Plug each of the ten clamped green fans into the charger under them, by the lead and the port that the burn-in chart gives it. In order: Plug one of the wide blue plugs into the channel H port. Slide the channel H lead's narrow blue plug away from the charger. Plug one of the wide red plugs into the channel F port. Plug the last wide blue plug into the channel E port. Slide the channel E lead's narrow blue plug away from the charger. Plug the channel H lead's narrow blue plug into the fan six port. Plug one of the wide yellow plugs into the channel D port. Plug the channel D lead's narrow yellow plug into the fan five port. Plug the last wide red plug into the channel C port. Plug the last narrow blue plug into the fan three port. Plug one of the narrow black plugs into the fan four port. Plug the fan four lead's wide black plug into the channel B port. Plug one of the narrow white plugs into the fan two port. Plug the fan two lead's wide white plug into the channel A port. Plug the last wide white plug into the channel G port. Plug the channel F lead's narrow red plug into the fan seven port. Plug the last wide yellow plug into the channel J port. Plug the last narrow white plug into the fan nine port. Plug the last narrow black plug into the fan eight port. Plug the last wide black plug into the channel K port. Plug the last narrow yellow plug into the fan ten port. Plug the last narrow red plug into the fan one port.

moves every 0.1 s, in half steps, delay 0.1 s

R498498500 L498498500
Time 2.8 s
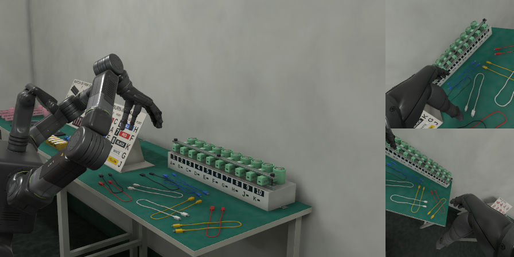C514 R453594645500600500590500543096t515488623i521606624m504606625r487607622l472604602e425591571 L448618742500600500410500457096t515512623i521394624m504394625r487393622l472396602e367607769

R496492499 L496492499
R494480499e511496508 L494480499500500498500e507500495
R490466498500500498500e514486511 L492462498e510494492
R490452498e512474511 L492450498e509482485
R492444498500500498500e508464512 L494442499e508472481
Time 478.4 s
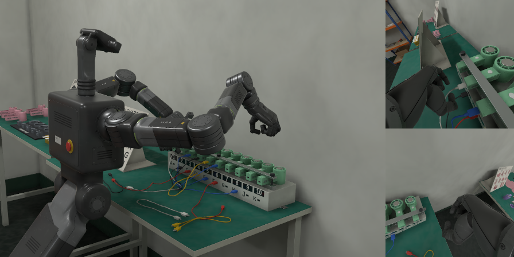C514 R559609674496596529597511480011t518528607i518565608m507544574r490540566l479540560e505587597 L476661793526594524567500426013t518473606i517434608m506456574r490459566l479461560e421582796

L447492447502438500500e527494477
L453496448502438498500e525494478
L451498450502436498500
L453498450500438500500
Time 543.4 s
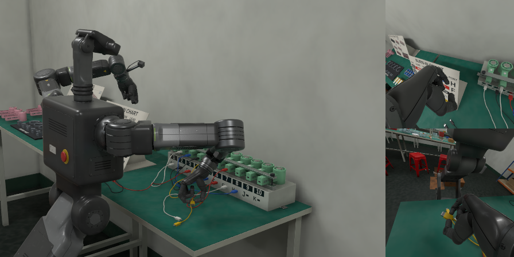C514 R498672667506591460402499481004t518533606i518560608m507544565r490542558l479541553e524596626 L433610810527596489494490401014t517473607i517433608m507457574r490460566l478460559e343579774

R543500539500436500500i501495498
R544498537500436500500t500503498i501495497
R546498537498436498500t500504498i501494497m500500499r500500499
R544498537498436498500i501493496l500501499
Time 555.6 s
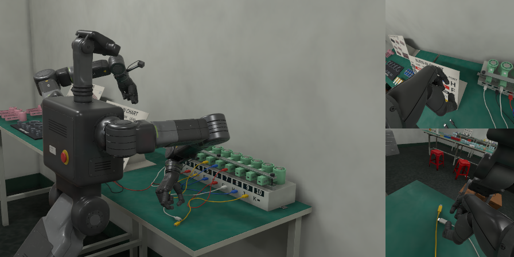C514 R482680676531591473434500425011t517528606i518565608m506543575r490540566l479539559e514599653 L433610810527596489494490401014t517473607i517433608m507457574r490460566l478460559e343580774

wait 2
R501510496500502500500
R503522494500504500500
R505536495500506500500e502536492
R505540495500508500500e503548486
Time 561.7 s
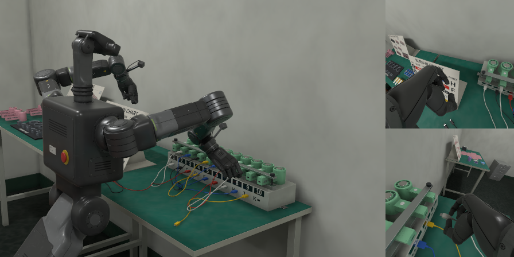C514 R541660706537590523558497419002t518534606i518557608m507545563r490543556l478542551e515580649 L433610810527596489494490401014t517473607i517433608m507457574r490460566l478460559e343580774

R520520514e500526508
R513514509t500504498i501495497l500500499e503530505
R506506503t500502499i501496498l501500500
Rm500499502r500499501l501499501
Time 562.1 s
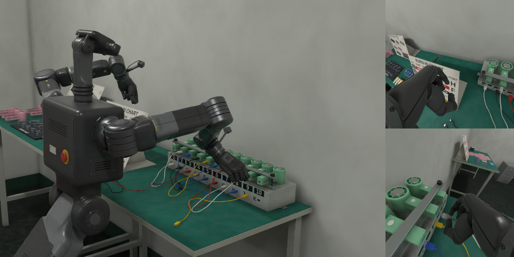C514 R546665710536590525562497422002t518534606i518557608m507545563r490543556l478542551e515585650 L433610810527596489494490401014t517473607i517433608m507457574r490460566l478460559e343580774

Rr500499502
Rm500499502l500499502
hold
hold
R504498499
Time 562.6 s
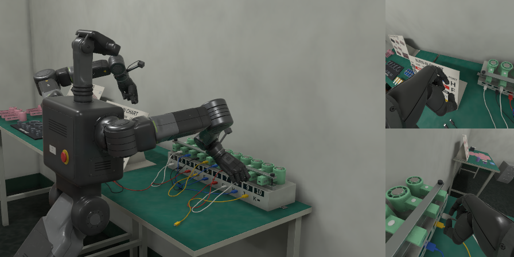C514 R546665710537590526562497422002t518534606i519557608m507544565r490542558l478541553e515586650 L433610810527596489494490401014t517473607i517433608m507457574r490460566l478460559e343580774

R508498502
R510498502498502502500
R506498503e500512502
R504498501500500500500e505520495
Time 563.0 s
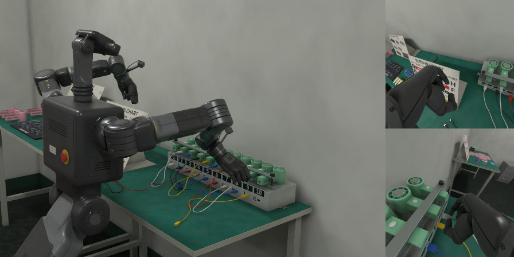C514 R548665710536590525562497422002t518534606i519557608m507544565r490542558l478541553e515587650 L433610810527596489494490401014t517473607i517433608m507457574r490460566l478460559e343580774

R504498501e505518493
hold
hold
Rm500500501
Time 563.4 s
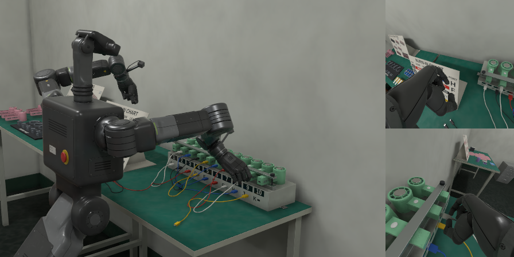C514 R548665711536590525562497422002t517534606i519557608m507544565r490542558l478541553e516589649 L433610810527596489494490401014t517473607i517433608m507457574r490460566l478460559e343580774

Rt501503499i501495497m500501500l501500499
Ri501494497m500501499r500501499l501501499
Rt501508497i502491495m500500499r500500499
Rt501513493i502486491
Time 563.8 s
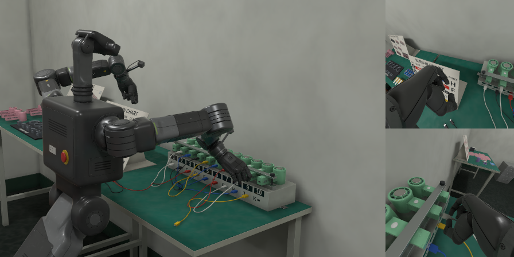C514 R548665711536590525562497422002t518534606i519557608m507545565r490542558l479541552e516589649 L433610810527596489494490401014t517473607i517433608m507457574r490460566l478460559e343580774

R502498498t502514492i503485490m500500499l500500499
Rt502515492i502484490r499501499
R504498501500502500500
R506498501t502514493i503485491m500500499
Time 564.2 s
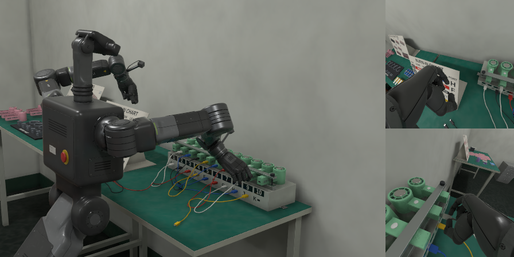C514 R548665711536590525562497422002t517534606i519557608m507545564r490542557l478541551e516589649 L433610810527596489494490401014t517473607i517433608m507457574r490460566l478460559e343580774

R507498504500504500500t503515492i504484490r500500499
R507496504
R507496505500504500500
hold
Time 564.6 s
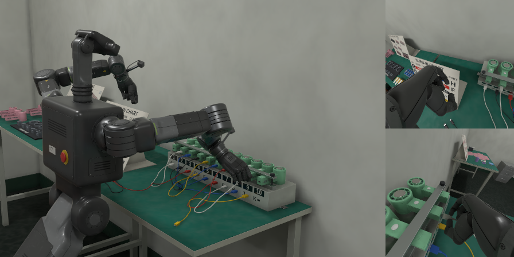C514 R549665711537590524560497420001t516535606i518557608m507545563r490543556l478541551e515590650 L433610809527596489494490401014t517473607i517433608m507457574r490460566l478460559e343580774

R506498503
hold
hold
Rt505520488i505479484
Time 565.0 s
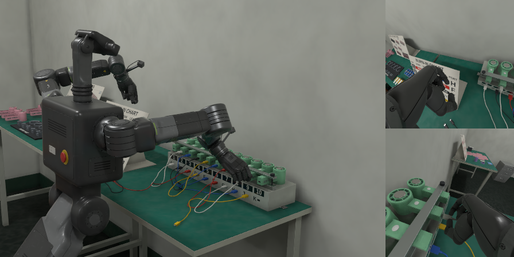C514 R549665711537590523559496420001t516534606i518557609m507545563r490543556l478541551e515590651 L433610809527596489494490401014t517473607i517433608m507457574r490460566l478460559e343580774

Rt505521487
Rt505522487i505478483
hold
R507498504502502500500
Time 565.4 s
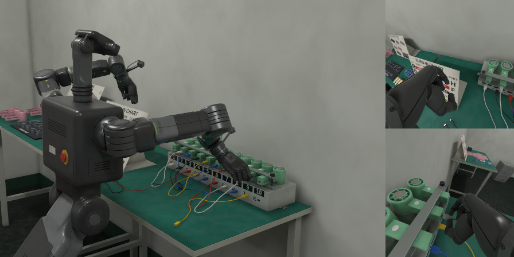C514 R549665711537590523559496420001t516535606i519557609m507545563r490543556l478541551e515590651 L433610809527596489494490401014t517473607i517433608m507457574r490460566l478460559e343580774

R511498506502506500500
R513496509500506500500
R515496509500506500500
R515496509500506500500
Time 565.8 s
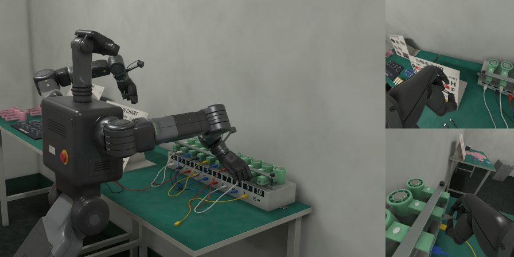C514 R550665712538590522557497418001t514535606i519557609m507545563r490543556l478541551e514591652 L433610809527596489494490401014t517473607i517433608m507457574r490460566l478460559e343580774

R515498509500508498500
R513498509500512498500
R511498508502514498500
R511498504502500500500
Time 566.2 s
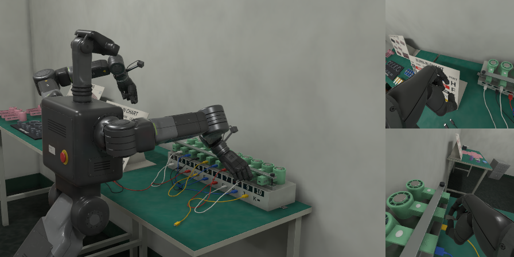C514 R550665713539590520552496415001t513535606i519557609m507545563r490543556l478541551e513592654 L433610809527596489494490401014t517473607i517433608m507457574r490460566l478460559e343580774

R512498500500482500500t509522487i505478483
R511498498500480500500 L502498498
hold
hold
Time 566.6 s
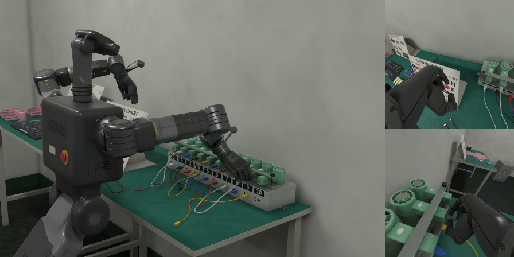C514 R551665713537590523558497419001t514535606i519557608m507545563r490543556l478541551e514591652 L433610809527596489494490401014t517473607i517433608m507457574r490460566l478460559e343580774

hold
hold
hold
hold
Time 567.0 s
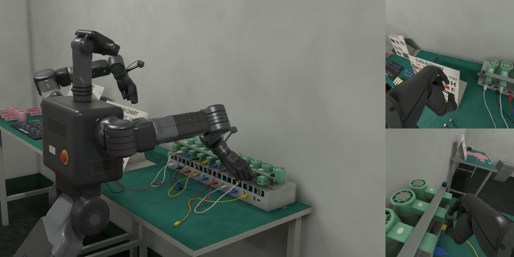C514 R551665713537590523558497419001t515535606i518557608m507545563r490543556l478541551e514591652 L433610810527596489494490401014t517473607i517433608m507457574r490460566l478460559e343580774

hold
hold
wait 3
R502498498t506514493i503486491
R499498496500500500500t501503499i501497499
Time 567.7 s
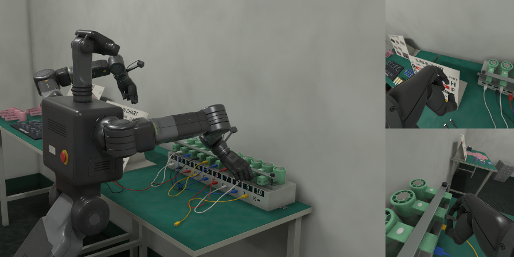C514 R551665713537590523558497419001t515535606i518557608m507545563r490543556l478541551e514591652 L433610809527596489494490401014t517473607i517433608m507457574r490460566l478460559e343580774

Rt500499500i500501500
R499500496500500502500t499498500i500502500
R492498490499498506500t499497501i499502500
R484496487496494511500t500497501i500503500
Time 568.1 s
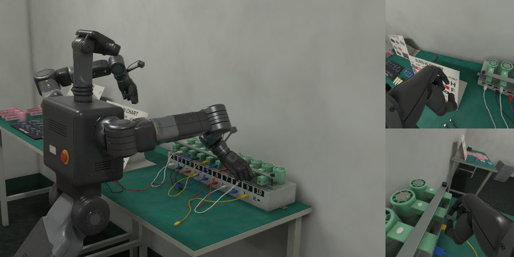C514 R551665713537590523559497419003t515533606i519558609m507545563r490543556l478541551e515591652 L433610810527596489494490401014t517473607i517433608m507457574r490460566l478460559e343580774

R479496484495494515500t501494501i499507499m500499503r500499502l500499501
R480496486495494515500t502496499m500499507r500499504l500499503
R488498489t502499499m500498507r500497505l501497504
R495498495499498504500m500500506r500499506l501499505
